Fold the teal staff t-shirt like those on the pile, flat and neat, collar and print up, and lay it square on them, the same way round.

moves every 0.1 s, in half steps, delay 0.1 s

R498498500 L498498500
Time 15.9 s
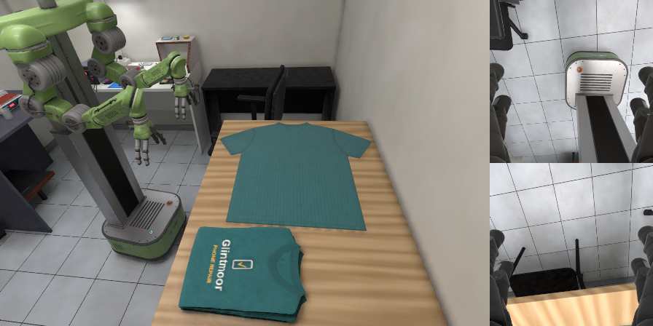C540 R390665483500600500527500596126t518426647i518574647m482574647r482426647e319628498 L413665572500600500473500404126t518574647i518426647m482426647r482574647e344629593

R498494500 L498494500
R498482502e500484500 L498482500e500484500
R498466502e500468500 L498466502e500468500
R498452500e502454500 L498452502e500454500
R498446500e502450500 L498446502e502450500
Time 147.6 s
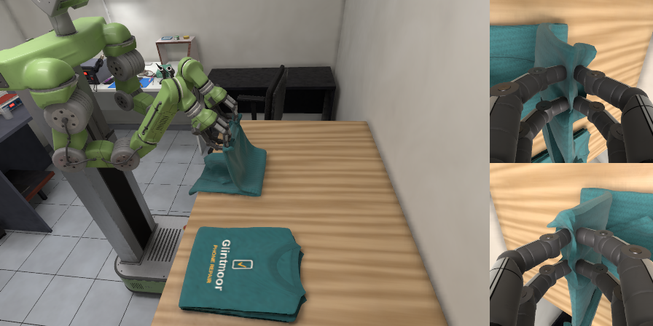C540 R474638454557582493419557510001t518494646i518511647m482510646r482493646e383639446 L480638499557582492581443489003t518508647i518488645m482491646r482509647e394640526

R514498498 L514498498 B491500500
R516498498 L516498498 B490501500
R519498497 L518498499 B490501500
R523498497 L521498497 B489500500
R525498498 L525498498 B487500501
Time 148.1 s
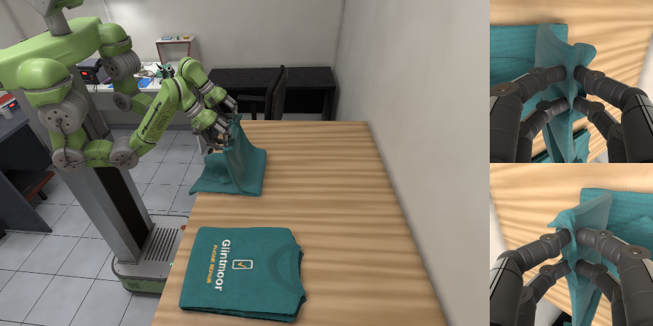C540 R475638454557582493419557510001t518494646i518511647m482510646r482493646e383638447 L480638499557582492581443489003t518508647i518488645m482491646r482509647e393639526

R525498496 L525498496 B486500501
R525498496 L525496496 B486500500
R527498496 L527498496 B485500500
R529498496 L529500496 B484501500
R531498497 L529498496 B484501500
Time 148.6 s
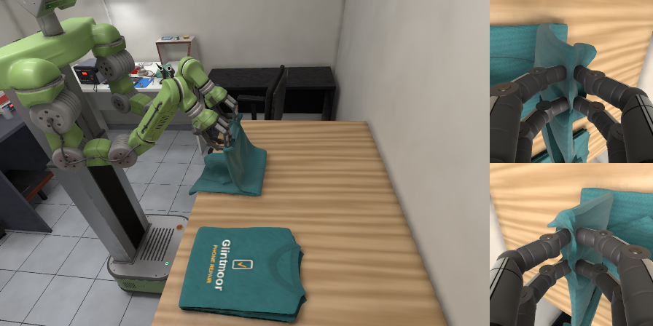C540 R475638454557582493418557510001t518494646i518511647m482510646r482493646e381636449 L481638499556582493581443489003t518508647i518488645m482491646r482509647e392638525

R531498497 L531496497 B484501500
R531498497 L533498497 B483500500
R531498495 L531498497 B483500500
R531498495 L531498495 B483500501
R531498495 L531496495 B483501501
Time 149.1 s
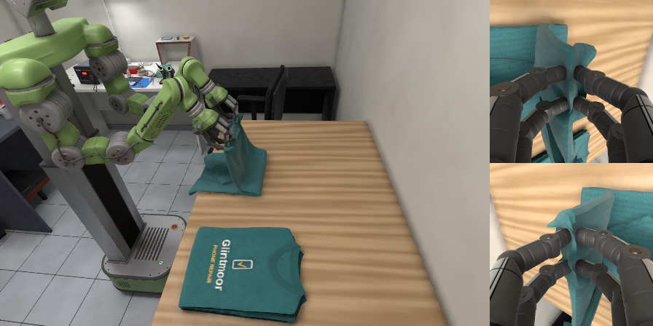C540 R475638454557582493418557510001t518494646i518511647m482510646r482493646e379634450 L481638499556582493582443489003t518508647i518488645m482491646r482509647e389635525

R533498497 L533498497 B483501500
R531498497 L533498499 B483500500
R531498497 L531498497 B483500500
R529496494 L529496494 B483500500
R529496494 L527496494 B484501500
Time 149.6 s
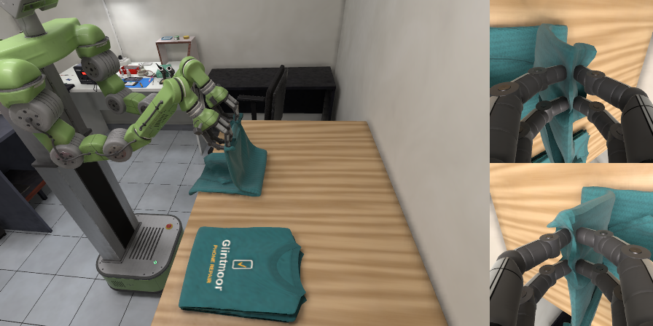C540 R476638454556582493418557510001t518494646i518511647m482510646r482493646e377631451 L481638499556582493582443490003t518508647i518488645m482491646r482509647e387632525

R527498496 L527498496 B485501501
R527498496 L527498498 B485500500
R527500498 L527498498 B486500500
R523498497 L525498496 B487500500
R521496497 L523498497 B488501500
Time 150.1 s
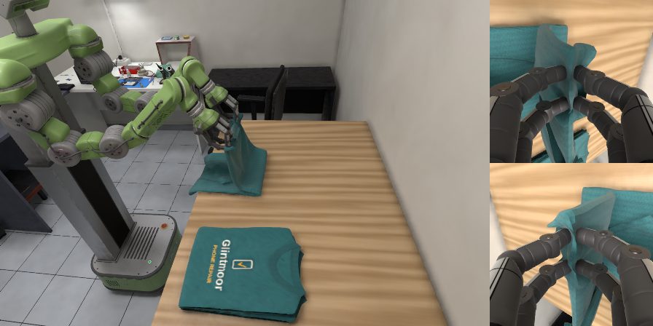C540 R476638454557582493418557510001t518494646i518511647m482510646r482493646e375628452 L481638499557582493582443489003t518508647i518488645m482491646r482509647e385629525

R521498497 L520500499 B489500500
R518498499 L516498498 B490500500
R516498498 L514496498 B491500501
R513498496 L512498498 B492501500
R510498498 L510496498 B493500500
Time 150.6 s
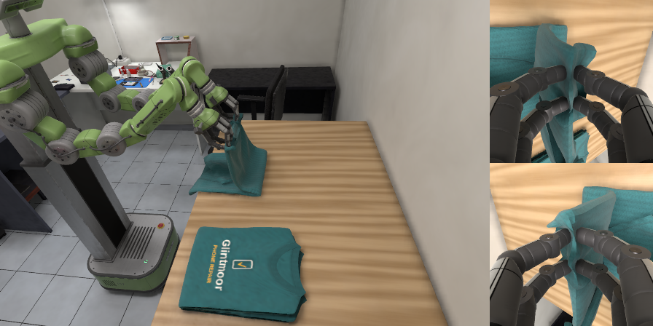C540 R476638455557582493418557510001t518494646i518511647m482510646r482493646e374625453 L481638499557582493581443490003t518508647i518488645m482491646r482509647e383626525

R508498499 L508500499 B494500500
R504498499 L506498499 B495500500
R502496498 L504498501
R502498500 L500498500 B498500500
hold
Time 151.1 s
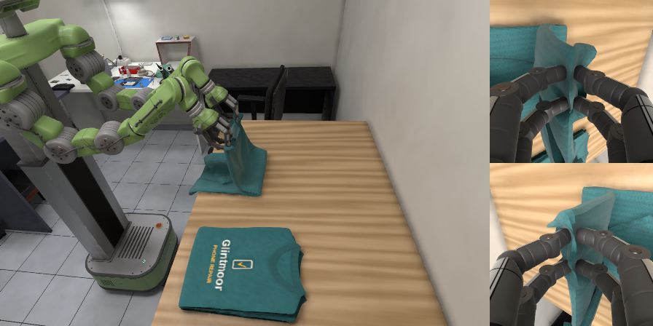C540 R476638454557582493419557510001t518494646i518511647m482510646r482493646e373624453 L481638499557582493581443490003t518508647i518488645m482491646r482509647e382625525

L498498500
hold
hold
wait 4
R488504502500500498500 L488506502500500498500
R477512503499500496500 L477512505499500496500
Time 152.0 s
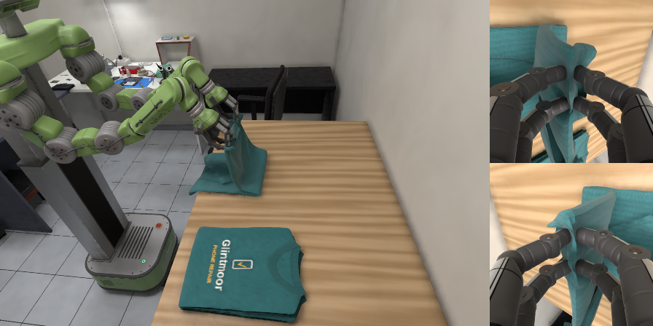C540 R476638455557582493419557510001t518494646i518511647m482510646r482493646e372625453 L481638499557582493581443490003t518508647i518488645m482491646r482509647e381626525

R471516504499500494500 L471516506499500494500
R469516505499500494500 L471516506499500494500
R467520507499500494500 L469520505499500494500
R467524505499502494500 L469524505501500494500
R467526505501502494500 L469526505501500494500
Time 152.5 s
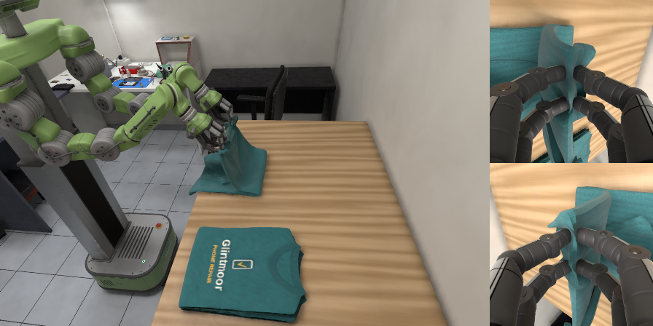C540 R468643456561579492422562510001t518494646i518511647m482510646r482493646e363635453 L474643501561579492578439490003t518508647i518489645m482491646r482509647e373636527

R467526505501500494500 L469526505499500494500
R467528505499500494500 L467528505499500494500
R465532505499500494500 L465530505499502492500
R467532505499500492500 L467532505499502492500
R467534505499502492500 L467536505499500492500i500539474
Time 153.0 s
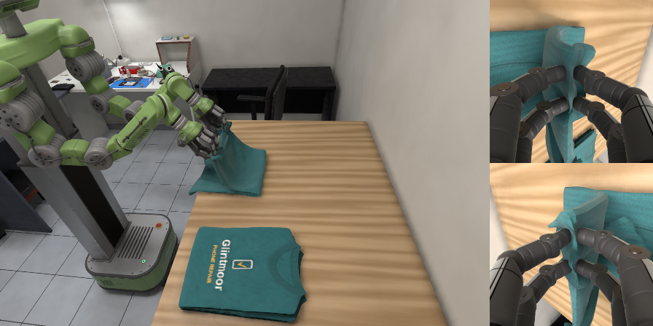C540 R459652457566575492426567510001t518494646i518511647m482510646r482493646e352645453 L465652502566574491574433490003t518508647i518489645m482491646r482509647e362646530

R467536505499502492500 L467538505499500492500
R469540503499500492500 L469538505499500492500
R469540503497500491500 L469538503499500492500
R469540505497500491500 L469540503499500492500
R471540504499500492500 L471542504497500491500
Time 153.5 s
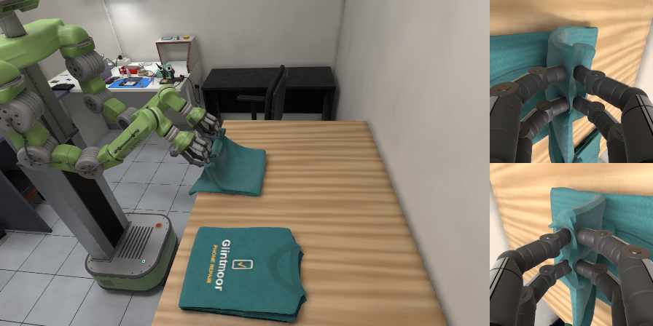C540 R452661458571570490431572510001t518494646i518511647m482510646r482493646e339654452 L458661503571570491569429490003t518508647i518489645m482491645r482509647e349655534

R475540502499500492500 L475540504497500491500
R477540503499500492500 L477538503499500492500
R479538503499500492500m500459471 L479536503499500492500
R481534503499500494500 L481534503499500492500
R483532504499500494500 L483534504499500494500
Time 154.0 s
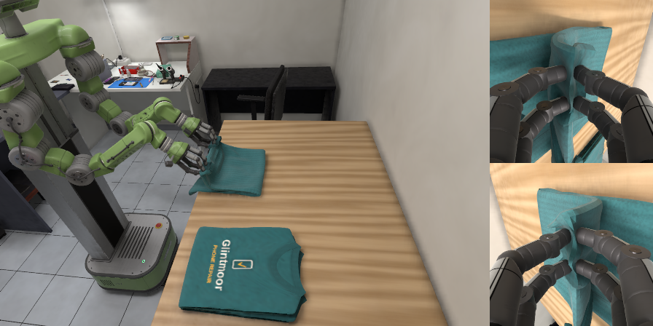C540 R446672459575565490436576509001t518494646i518511647m482510646r482493646e328660450 L452672504576565490564424491003t518508647i518489645m482492645r482509647e338662538

R484532502499500494500 L484532502499500494500
R486530502499500494500 L486530502499500494500
R488528502499498494500 L488528502499500494500m500540472
R488526502499498494500 L488526500499500494500
R490524500499500494500 L488526500499500494500
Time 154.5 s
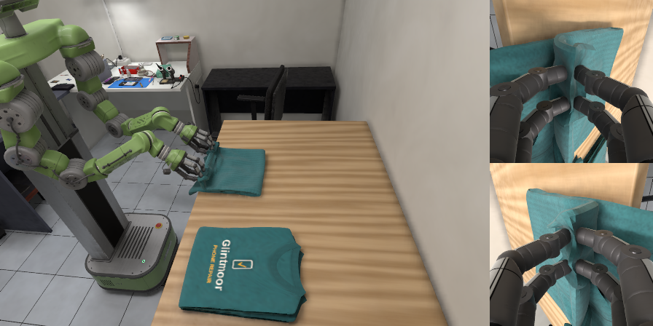C540 R443680459579561489440579508001t518494646i518511647m482510646r482493646e321663449 L449680504579561489560420492003t518508647i518489645m482492645r482509647e331665541

R492522501499500494500 L492522501499500494500
R492520501 L494520501
R494516501501500496500 L494516501501500496500
R496510501 L496510501
hold
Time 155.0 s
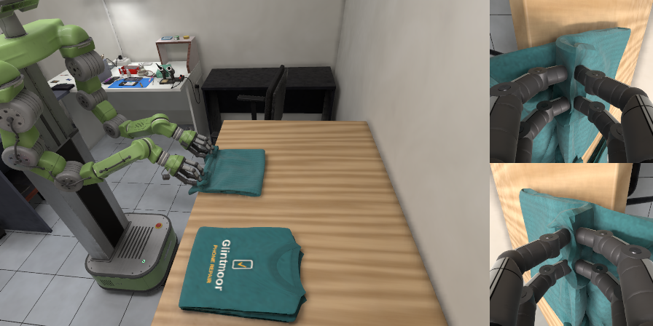C540 R441686459581558489443582508001t518494647i518511647m482510646r482493646e317665448 L447686504581558489557418492003t518508647i518489645m482492645r482509647e328666542

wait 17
Rt501525483i500463475m500464476r500534476 Lt500474483i500534479m500534477r500464474
Rt500506494i500484490m500485491r500512491 Lt500493493i500514493m500513492r500485489
Rt500485500i500509499m500510500r500487500 Lt500513499i500490501m500488500r500510498
Rt500479501i500518501m500518501r500479501 Lt500518500i500482503m500480502r500518500
Rt501478501i500522502m500522502r500477502 Lt500519501i500478503m500477503r500521501
